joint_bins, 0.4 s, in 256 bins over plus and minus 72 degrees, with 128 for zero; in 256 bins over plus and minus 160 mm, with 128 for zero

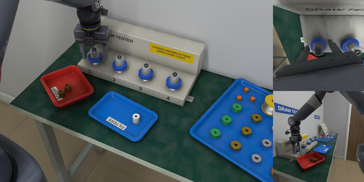R joints -11 59 66 0 54 168, 607 110 59, 1 0 -100, 40 -92 0, 67. Torso joints 537. Base. Camera -19 -460 722, 60 37 -71, 53 -85 0

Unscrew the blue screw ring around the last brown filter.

128 128 128 128 128 128 102 128 128 128 128
